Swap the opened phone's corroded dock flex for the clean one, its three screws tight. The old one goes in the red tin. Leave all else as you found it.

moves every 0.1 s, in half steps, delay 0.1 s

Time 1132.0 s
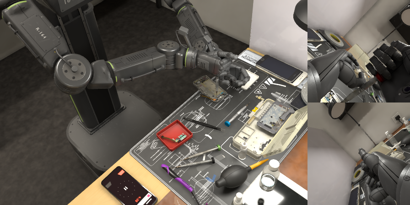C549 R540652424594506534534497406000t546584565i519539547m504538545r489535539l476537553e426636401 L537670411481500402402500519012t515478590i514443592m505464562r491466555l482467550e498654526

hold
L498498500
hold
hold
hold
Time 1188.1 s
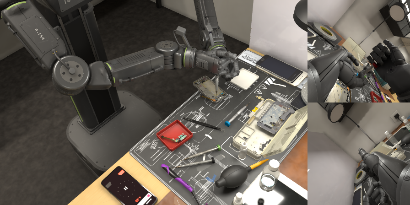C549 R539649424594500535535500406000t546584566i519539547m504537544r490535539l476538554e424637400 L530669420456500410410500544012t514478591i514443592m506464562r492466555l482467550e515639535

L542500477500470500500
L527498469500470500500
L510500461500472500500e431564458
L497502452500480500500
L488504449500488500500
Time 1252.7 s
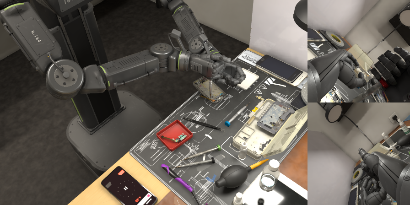C549 R535651422594503535535500406000t546584566i519539547m504537544r490535539l476537554e421637397 L534669414483500401401500517013t514478591i514443592m505463562r492466555l482468550e494656527

L457498545500478498500e417526528
L441498527500476498500
L433498512498476500500
L443496494498476500500
L458498483500478500500
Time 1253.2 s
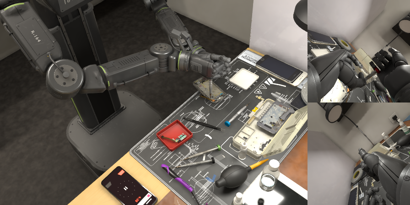C549 R535651422594503535535500406000t546584566i519539547m504537544r490535539l476537554e421637397 L525669421500500400400500500013t514478591i514443592m505463562r492466555l482468550e477661533

L475498475500482500500
L487498473500488500500
L497498478
L503498488
hold
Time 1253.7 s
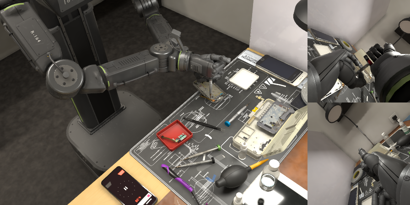C549 R535651422594503535535500406000t546584566i519539547m504537544r490535539l476537554e421637397 L522669416510500401401500490013t514478591i514443592m505463562r492466555l482468550e469664527

hold
hold
R498500500
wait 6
Lt500495500i500505500
hold
L498500500i500505500
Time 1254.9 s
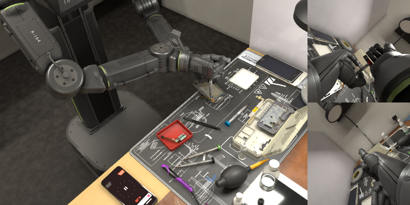C549 R535651422594503535535500406000t546584566i519539547m504537544r490535539l476537554e421637397 L522669416510500401401500490010t514477591i514445592m505463562r492466555l482468550e469664526

Li501506500
Lt500499500i501505500
Lt500499500i501506500
Lt500498500i500506500
Lt500497500i500505499
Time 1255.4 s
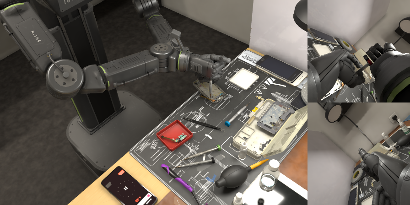C549 R535651422594503535535500406000t546584566i519539547m504537544r490535539l476537554e421637397 L522669416510500401401500490002t514473591i516453592m505463562r492466555l482468550e469664526

Lt500496500i500504499
Lt500499498i500502498
Lt501496497i501504497m500500498r500500498l500499499
Lt501495496i501505496m500500497l501500498
Lt501493497i501507497r500500497
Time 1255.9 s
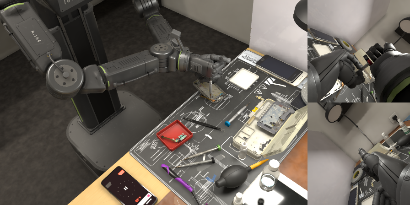C549 R535651422594503535535500406000t546584566i519539547m504537544r490535539l476537554e421637397 L522669416510500401401500490000t514472590i516455592m505463561r492466554l482467549e469664526

L498498500t501492497m500500497l501500498
Lr500500498l500500498
Li501507496m500500497r499500498l500500498
L500500498r499500498l500500498
hold
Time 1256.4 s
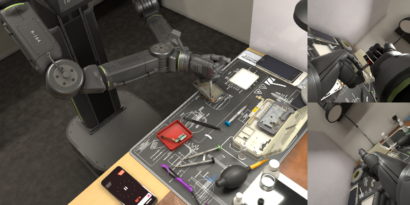C549 R535651422594503535535500406000t546584566i519539547m504537544r490535539l476537554e421637397 L522669416510500401401500490000t514472591i516456592m505463557r492466551l482467546e469664526

Lm500500498r500500498l500499498
hold
hold
Lm500499498r500499499l500499499
L498502500
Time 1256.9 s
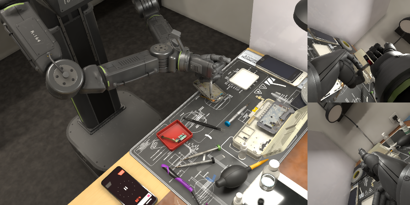C549 R535651422594503535535500406000t546584566i519539547m504537544r490535539l476537554e421637397 L522669416510500401401500490000t514472591i516456592m505463554r492466549l482466544e469664526

hold
hold
Lr500499499l500499499
hold
hold
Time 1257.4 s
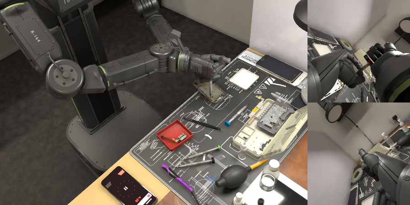C549 R535651422594503535535500406000t546584566i519539547m504537544r490535539l476537554e421637397 L522669416510500401401500490001t515472591i516456592m505462553r492465548l482465543e469664526

hold
hold
hold
hold
L500502498500512500500
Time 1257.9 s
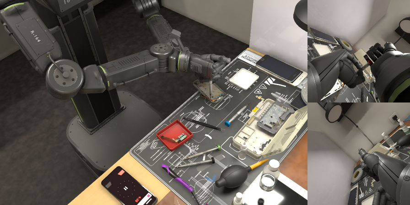C549 R535651422594503535535500406000t546584566i519539547m504537544r490535539l476537554e421637397 L522669416510500401401500490001t515472591i516456592m505462553r492465547l481465543e469664526

L500502498500526500500
L500502498500536500500
L500500498500538500500
L500500498500540500500
L500500498500538500500
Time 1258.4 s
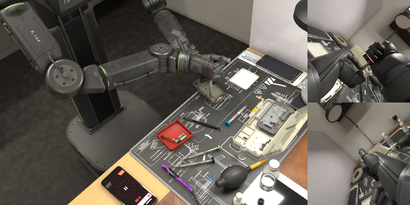C549 R535651422594503535535500406000t546584566i519539547m504537544r490535539l476537554e421637397 L522669416488499401401500512000t515472591i516455592m505462553r492465547l481465543e479661531

L500502498502528500500
hold
hold
hold
hold
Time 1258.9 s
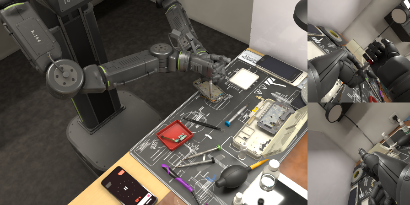C549 R535651422594503535535500406000t546584566i519539547m504537544r490535539l476537554e421637397 L521670416475500403403500525000t516472591i516455592m505462553r492465547l481465543e489657533

hold
hold
hold
hold
hold
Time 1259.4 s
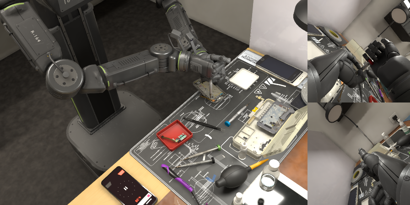C549 R535651422594503535535500406000t546584566i519539547m504537544r490535539l476537554e421637397 L521670415475500403403500525000t516472591i516456592m505462553r492465547l481465543e489657533

Lt499493496i502508495r500499500
hold
L496498498500506500500
L496498496500518500500
L498498496500530498500
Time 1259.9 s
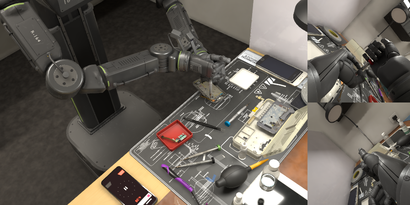C549 R535651422594503535535500406000t546584566i519539547m504537544r490535539l476537554e421637397 L521670415474500404404500526000t515472590i516455592m505462553r492464547l481465543e490657533

Rl500500499 L500500498500536498500
L502500500500538500500
L500500500500540500500t499494498
L500500502500534500500
hold
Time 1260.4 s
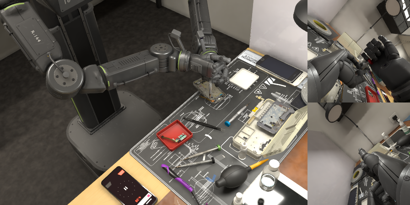C549 R535651422594503535535500406000t546584566i519539547m504537544r490535539l476537553e421637397 L521670415448499415415501552000t515471590i516456592m505462553r492464547l482465543e515639530

L498500502502510500500
hold
hold
hold
hold
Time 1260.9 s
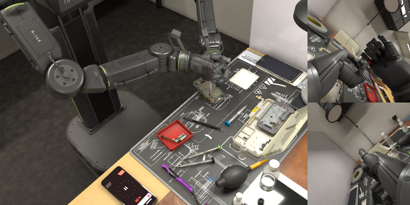C549 R535651422594503534534500406000t546584566i519539547m504537544r490535539l476537554e421637397 L521670415444500417417500556000t515472590i516455592m505462553r492464547l482465543e518637529

hold
Rm500501500r500501500
Rt503498500i500501508m500501510r500500511l500501501
Rt507497501i500505516m500505521r500505523l499503504
Rt508496501i500507519m500507523r500508526l499502504
Rm500508518r500507517
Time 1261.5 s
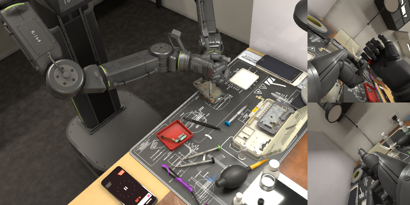C549 R535651422594503534534500406000t550582566i519540558m504539558r490536554l476539556e421637397 L521670416444500417417500556000t515472590i516456592m505462553r492464547l482465543e518637529

Rr500504507l500502502
Ri499502503m500504504r500503503
Rr500502502
hold
hold
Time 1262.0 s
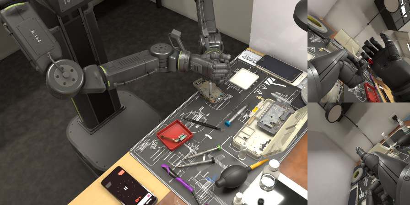C549 R535651422594503535535500406000t554580567i519546568m504546571r490543567l475541559e421637397 L521670416444500417417500556000t515472590i516456592m505462553r492464547l482465543e518637529

hold
R494496505498500498500
R493494507
R491494511498500496500
R491494511497500494500
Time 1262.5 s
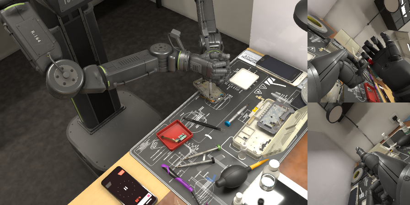C549 R534651422594503535535499406000t554580567i519546568m504547571r490543567l475541559e421637397 L521670416444500417417500556000t515472590i516456592m505462553r492464547l482465543e518637529

R493494509
hold
hold
hold
hold
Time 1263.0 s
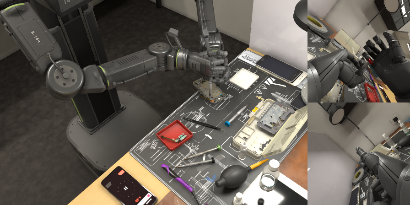C549 R533650424594501535535497406000t554580567i519546568m504547571r490543567l475541559e420638398 L521670416444500417417500556000t515472590i516456592m505462553r492464547l482465543e518637529

Ri500495491m500494490r500495490l500497492
hold
Ri501495491m500495490r500496490l500500501
Ri501500500m499500500r500500501l500500501
Rt498501500i501500500m500501500r500501500l500501500
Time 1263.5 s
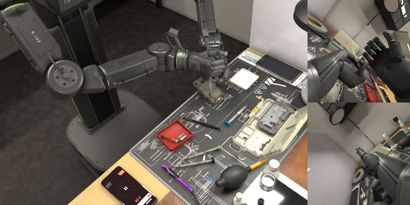C549 R533650424594501535535497406000t554580567i519541560m504541562r490539558l476538554e420638398 L521670416444500417417500556000t515472591i516456592m505462553r492464547l482465543e518637529

Rt497502500i500500499m500500499r500500499l500500499
Rt495502499i500500499m500500499r500500499
Rt495502499i499500498m500500498r500500499l500500499
Ri500500498m500500498r500500499
Rt497502499m500500497r500500498
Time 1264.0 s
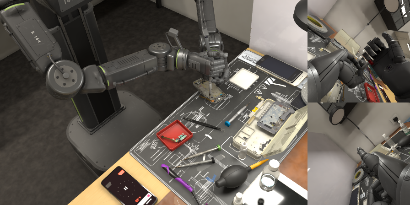C549 R533650424594501535535497406000t550582566i519541559m504542561r490539558l476539556e420638398 L521670416444500417417500556000t515472591i516456592m505462553r492464547l482465543e518637529

Rt497501500i500500498m500500497r500500498
Ri500500498m500500497r500500498
Ri500500498r500500498
Ri500500498m500500497r500500498
Ri500500498r500500498
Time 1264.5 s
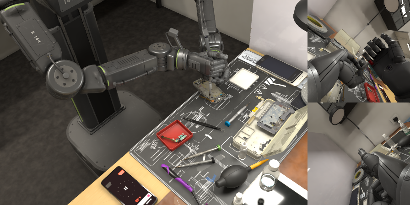C549 R533650424594501535535497406000t546584566i519542556m504542557r490539555l476539555e420638398 L521670416444500417417500556000t515472591i516456592m505462553r492464547l482465543e518637529

Ri500500498m500500498r500500498
Rt500500499i500500498m500500498r500500498
Ri500500498m500500498r500500498
Ri500500498m500500498r500500498
Rm500500498
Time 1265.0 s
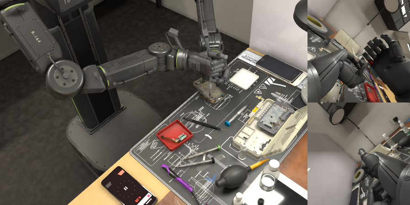C549 R533650424594501535535497406000t546584565i519541552m504541554r490539551l476539555e420638398 L521670416444500417417500556000t515472591i516456592m505462553r492464547l482465543e518637529

Ri500500498m500500498r500500498
Rm500501498
Ri500500498m500501498
Rm500501497r500500498
Ri500501498
Ri500501498
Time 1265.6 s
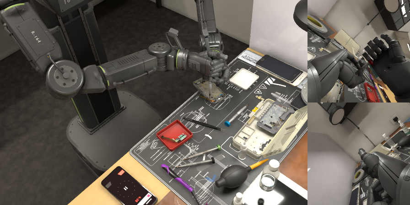C549 R533650424594501535535497406000t546584565i519540550m504541552r490539549l476539555e420638398 L521670416444500417417500556000t515472591i516456592m505462553r492464547l482465543e518637529

Rm500501497r500501498
Ri500501498 Lt500497499i501504498
Rm500501497 Lt500500499i500501500
Ri501501498m500501497r500501498 Lt500501500i500499500
Lt500502500i500498500
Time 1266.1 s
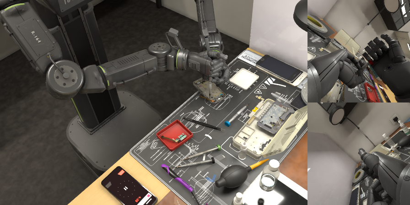C549 R533650424594501535535497406000t546584565i519540549m504539549r490538548l476539555e420638398 L521670416444500417417500556001t515473590i516456592m505462553r492464547l482465543e518637529

Ri500501498m500501497l500500499 Lt500502500i500497500
Ri500501498r499501498 Lt500503500i500497500
Ri500501498 Lt499508501i498489500m500501503r500502502l501502502
Rm500501497 Lt499507501m500500505r500501503l500501502
Rr500501498 Lt499503500m500500505r500502506l500502505
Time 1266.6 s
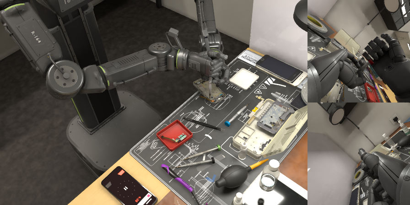C549 R533650424594501535535497406000t546584565i519539548m504538547r489538547l476538555e420638398 L521670415444500417417500556007t515477590i516451592m505463553r492464548l482465543e518637529

Rl500500499 Lt500498499m500500505
Lm500500504r500500503l500501502
Rr500501498 Lm500501504r500500502l501500501
L496496498500492500500t500499500r500500502l501500502
Rr500501498 L496492496500480500500
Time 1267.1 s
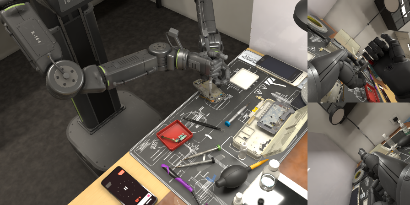C549 R533650424594501535535497406000t546584565i519539547m504538545r490537546l476538555e420638398 L521670415444500417417500556012t514478590i514443592m505463561r492466553l482467548e518637529

R498498498r500501498 L494492497500470500500
R498498496 L494494501500464500500l500500501
R499498494502500502500r500501498 L494496503500462500500
R499498492 L494498503500460500500
R499498492504500502500r500501498l500500499 L496500502500460500500e341588486
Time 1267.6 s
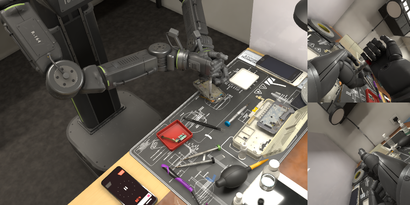C549 R534650423594501535535497406000t546584565i519539547m504538545r490537544l476538555e420638397 L521669415461500408408500539012t514478590i514443592m505464562r492466555l482467550e504649533

R499500492 L497502506498458500500e340574472
R499500494r500501498 L499500506498458500500e369550467
L496500504500458500500
Rr500501498 L496500502500458500500e430518470
R498498500l500500499 L496502500500458502500
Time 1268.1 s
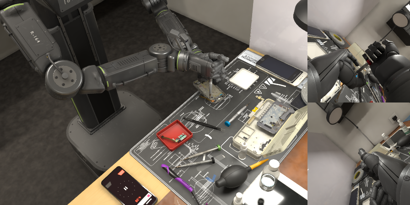C549 R534650422594501535535499406000t546584565i519539547m504538545r490536542l476538555e420638397 L521669415489500401401501511011t514478590i514443592m505464562r492466555l482467550e475663529

L496500500500466500500e469508477
Rr500501498
hold
Rl500500499
Rr499501498
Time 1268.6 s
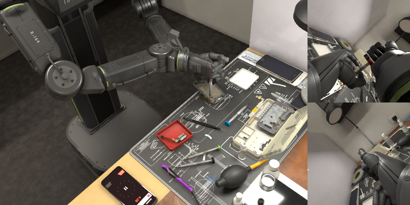C549 R534650422594501535535499406000t546584565i519539547m504538545r490536541l476538554e420638397 L522669415510500401401500490011t514478590i514443592m505464562r492466555l482467550e468664525

hold
hold
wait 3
R498500500
hold
hold
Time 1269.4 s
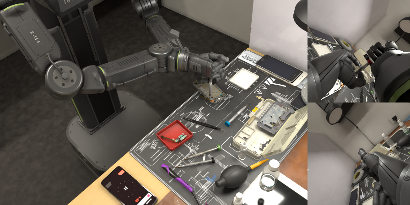C549 R534650422594501535535499406000t546584565i519539547m504538545r489535539l476538554e420638397 L522669415510500401401500490011t514478590i514443592m505464562r492466555l482467550e468664525

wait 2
Lt501495500i501506499
L498498498e512498501
Le512498501
L498500500t500498500i501505500
Li501505500
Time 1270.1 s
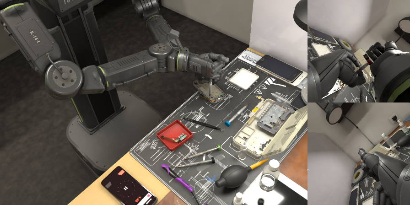C549 R534650422594502535535499406000t546584565i519539547m504538545r489535539l476538554e420638397 L522669415510500401401500490005t515473590i515449591m505464562r492466555l482467550e469664525

R498498502 L498500500t499499500
Lt500498500i500505500
L498500500t500496500i500504500
L498500500t500496500i500504500
Lt500499499i500501499
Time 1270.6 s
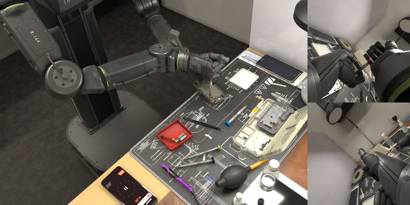C549 R534650422594502535535499406000t546584565i519539547m504538545r489535539l476538554e420638397 L522669415510500401401500490000t515472591i516454592m505464562r492466555l482467550e469664525

Lt500496498i501504497m500500498r500500498l500500498
Lt500496497i501505496m500500497
Lt500493497i501507496r500500497
L498500500m500500497l501500498
Li502508496m500500497r500500498
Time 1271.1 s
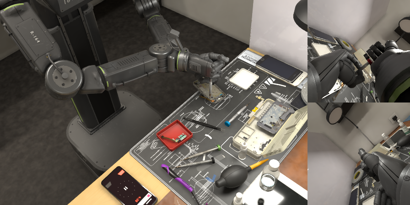C549 R534650422594502535535499406000t546584565i519539547m504538545r489535539l476538554e420638397 L522669415510500401401500490000t515471590i516455592m505464560r492466553l482467548e469664525

Lt501493497r500500498l501499498
hold
Lm500500497r500500498l500500498
hold
Lr500500498l500500498
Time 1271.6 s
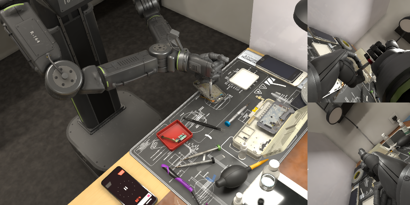C549 R534650422594502535535499406000t546584565i519539547m504538545r489535539l476537554e420638397 L522670415510500401401500490000t516471591i520455592m505464555r492466550l483467545e469664525

hold
Lm500499499r499499498
hold
hold
hold
